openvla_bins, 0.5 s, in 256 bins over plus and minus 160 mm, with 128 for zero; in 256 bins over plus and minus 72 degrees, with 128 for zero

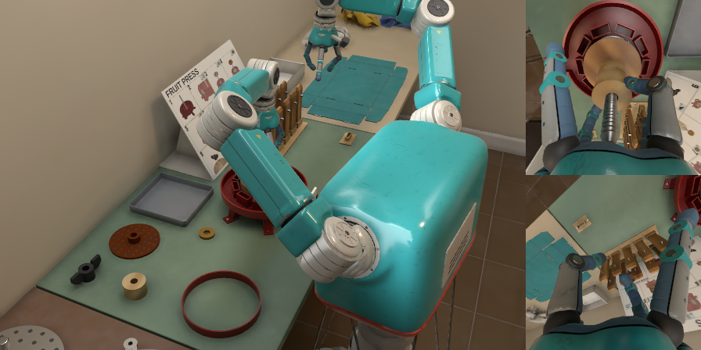R 171 -315 1616, 0 81 59, -98 -11 15, 32, tips 0 -23 123, 92 0 112, 0 23 123, -96 0 108. L 1 -69 1450, 1 81 58, -93 22 -29, 43, tips 0 27 122, 81 0 120, 0 -30 123, -80 0 120. Base. Camera 1760, 0 -81 -59

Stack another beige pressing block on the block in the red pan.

128 128 128 128 128 128 65 128 128 128 128 128 128 128 128 128 128 128 128 128 132 130 128 128 128 106 128 153 140 127 128 129 128 92 148 128 128 128 128 128 128
